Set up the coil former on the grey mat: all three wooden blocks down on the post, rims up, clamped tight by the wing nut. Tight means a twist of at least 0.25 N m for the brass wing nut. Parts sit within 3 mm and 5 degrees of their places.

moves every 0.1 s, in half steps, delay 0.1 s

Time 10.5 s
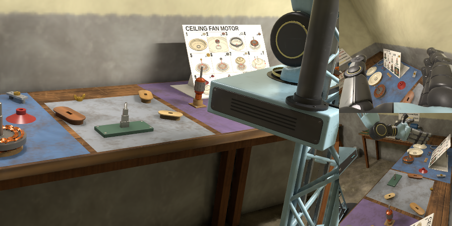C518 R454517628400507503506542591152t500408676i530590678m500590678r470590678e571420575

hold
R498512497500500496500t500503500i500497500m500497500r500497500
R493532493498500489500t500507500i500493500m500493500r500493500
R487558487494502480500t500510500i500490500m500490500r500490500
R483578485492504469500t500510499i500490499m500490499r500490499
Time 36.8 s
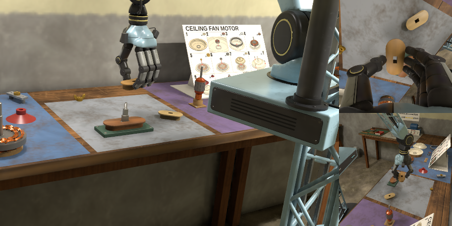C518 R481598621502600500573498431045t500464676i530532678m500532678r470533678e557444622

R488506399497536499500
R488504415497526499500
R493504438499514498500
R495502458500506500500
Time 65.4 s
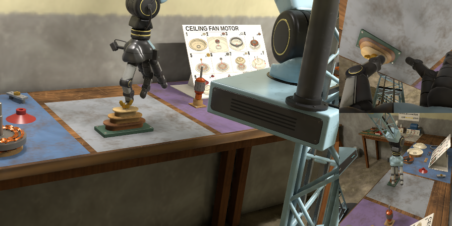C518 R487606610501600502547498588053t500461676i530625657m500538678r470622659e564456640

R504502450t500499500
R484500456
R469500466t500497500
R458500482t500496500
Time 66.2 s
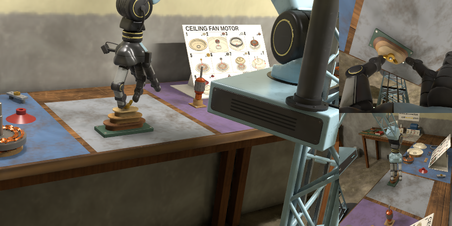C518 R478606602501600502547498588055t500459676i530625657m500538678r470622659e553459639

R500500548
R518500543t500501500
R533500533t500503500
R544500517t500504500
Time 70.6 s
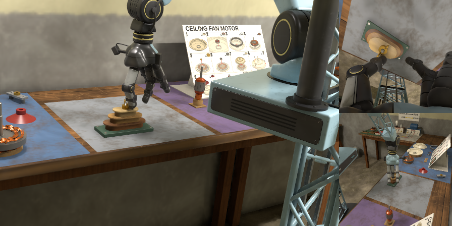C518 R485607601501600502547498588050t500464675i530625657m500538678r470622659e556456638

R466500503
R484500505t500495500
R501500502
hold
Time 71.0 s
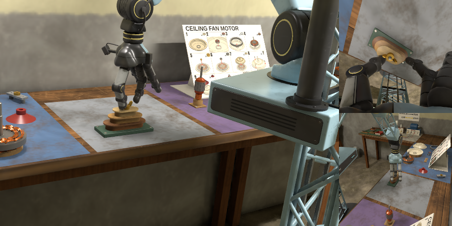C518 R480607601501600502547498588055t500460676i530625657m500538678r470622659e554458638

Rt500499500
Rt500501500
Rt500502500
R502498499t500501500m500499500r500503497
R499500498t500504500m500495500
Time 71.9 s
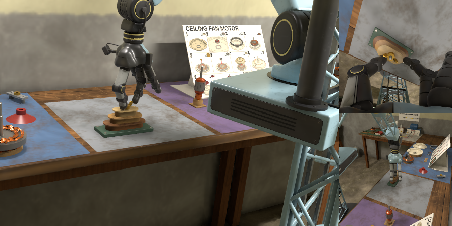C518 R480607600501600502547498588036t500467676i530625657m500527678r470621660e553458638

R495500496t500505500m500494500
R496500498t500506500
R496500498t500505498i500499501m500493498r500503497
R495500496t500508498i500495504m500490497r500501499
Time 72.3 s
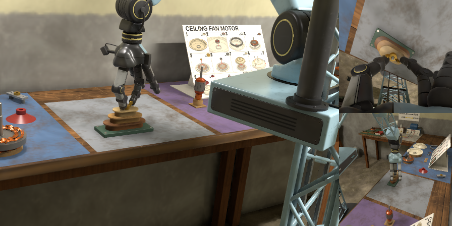C518 R479607599501600502547498588026t500472676i530625657m500521678r470620661e552458638

R494500494t500508497i500493506m500489496r500499501
R494500494t500508498i500493506r500497502
R495500496t500507498i500492506m500491497r500496503
R496498498500516500500i500492506r500494504
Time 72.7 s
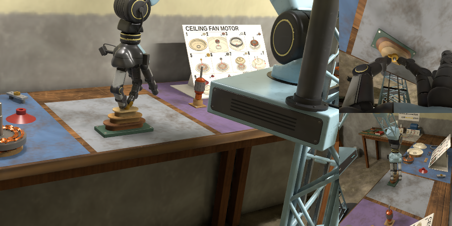C518 R478607598501600502547498588014t500478675i530617664m500516676r470616664e551459637

R498498497500538500500t500503500i500492506m500495499r500492506
R499498498500558500500t500501500i500492505m500497500r500492505
R499500498502566499500t500499500i500495503m500499500
R499500498502568499500t500499500i500500499m500499500r500499500
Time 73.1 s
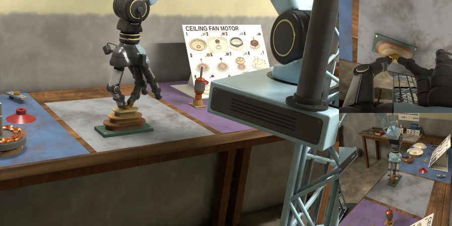C518 R478607597502600501574498567014t500479675i530607671m500516677r470607670e549455633

R498500501500568500500t500498500i500502498m500499500
R500500500500566500500i500505497m500499500r500504497
R500500500500562500500i500506496m500499500r500506496
R498500501502554499500i500507496m500501500r500507495
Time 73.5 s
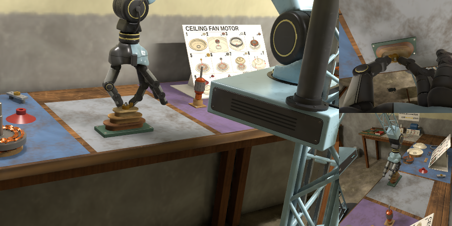C518 R478607597502600500597498526017t500477675i530612667m500517678r470611668e547451627

R500500500500546500500t500499501i500506496r500507495
R500500500500540500500i500505496r500506496
R500500500500538500500i500505496
R500500500500540500500r500503498
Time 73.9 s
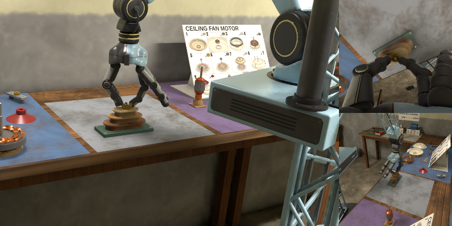C518 R478607597502600500600498496019t500476676i530616664m500518678r470619662e546449623

R500500500500540500500i500506495
R500500500500532500500r500501499
R500500500502522499500i500502498r500502498
R501502502502516499500r500501499
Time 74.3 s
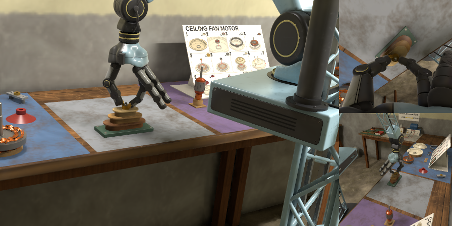C518 R478607597502600500597498474020t500476676i530621660m500519678r470620661e545447620

R501502502500516500500m500501500
R501500502500516500500
R501500502500516500500
R500502500500514500500
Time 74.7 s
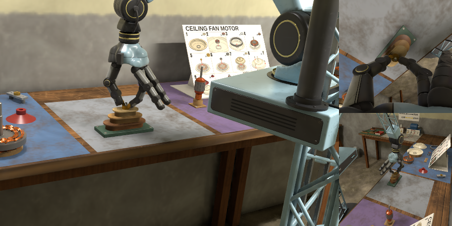C518 R478607597502600500594498465020t500476676i530619662m500519678r470621660e544446618

R500500500500496500500
hold
Rm500499500
hold
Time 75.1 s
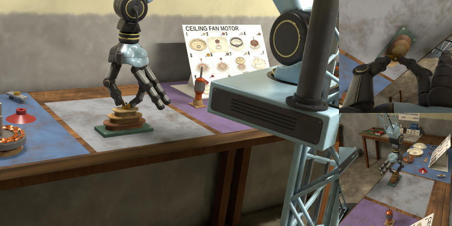C518 R478607597502600500595498468020t500476676i530619662m500519678r470621660e544447619

hold
R500498500500486500500i500502498
R500494500500472500500i500501500m500501500
R500482500500478500500
R500466500501492502500t500499500i500501499
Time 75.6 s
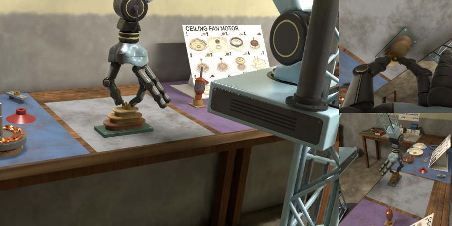C518 R478605597502600500598498480021t500476676i530619662m500520678r470621660e546447620

R503444498504498507500t500497500i500502498m500503500r500501499
R505430497511500514500t500494500i500503497m500507500r500502498
R510422496517500523500t500491500i500504497m500510500r500503498e571430422
R512422492523500528500t500489500i500504497m500512500e582432417
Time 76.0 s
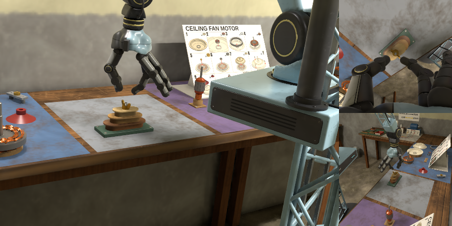C518 R478592597493599507598509481032t500471676i530622659m500526678r470623658e557435609

R517428494523500528500t500488500m500512501r500502499e582438412
R516434492523500528500t500489499i500501499m500511500e574444403
R512448492517500523500t500493500e558456409
R510464496511500514500r500501499
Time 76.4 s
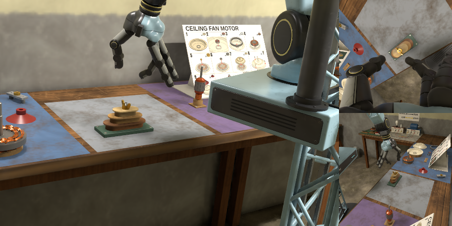C518 R481578596474594523594530484057t500459676i530623658m500539678r470623658e572424590

R504480500i500502498
R500492500502500503500
hold
R502500499500500500500
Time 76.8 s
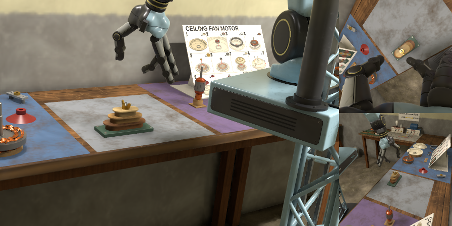C518 R481576596471592525593533485060t500458676i530623659m500540678r470623658e574422583

hold
R501500502
hold
hold
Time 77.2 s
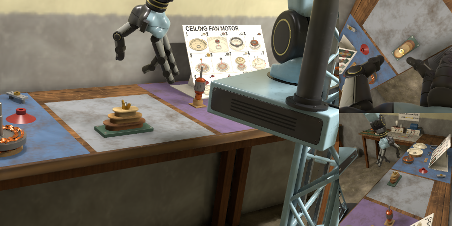C518 R482576596471592525593533485060t500458676i530623659m500540678r470623658e574422583

hold
hold
hold
hold
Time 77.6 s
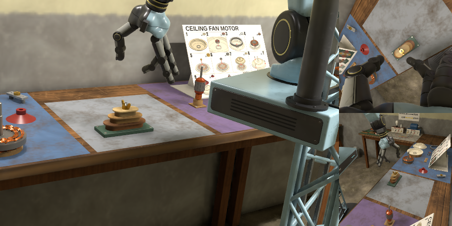C518 R482576596471592525593533485060t500458676i530623659m500540678r470623658e574422583

hold
hold
hold
hold
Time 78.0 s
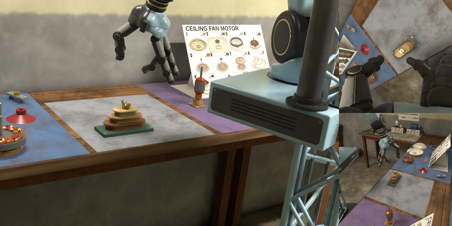C518 R482576596471592525593533485060t500458676i530623659m500540678r470623658e574422583

done
